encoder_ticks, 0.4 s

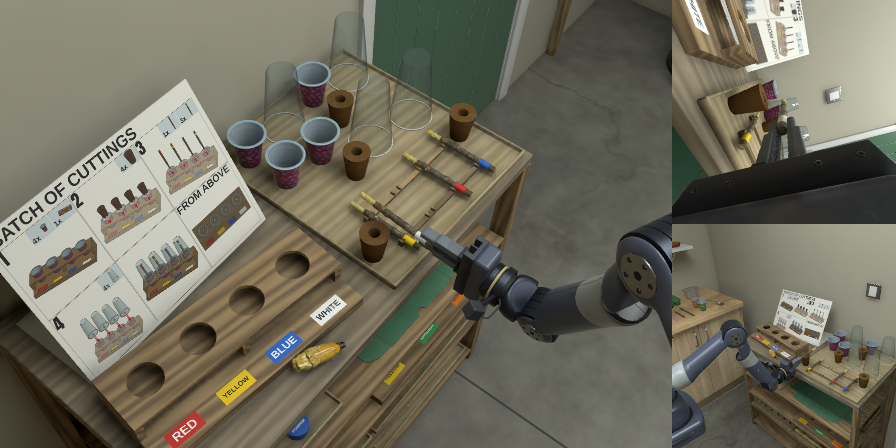R joints 17 67 86 -26 -68 -80, 713 -109 97, 99 12 5, -5 2 100, 12. Torso joints 492. Base. Camera 273 550 1139, 43 -43 -79, -70 -71 1
2246,2807,3024,1751,1275,1139,12,492,0,0,2048

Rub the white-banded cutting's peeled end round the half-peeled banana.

2297,2801,2945,1666,1377,692,0,492,0,0,2048
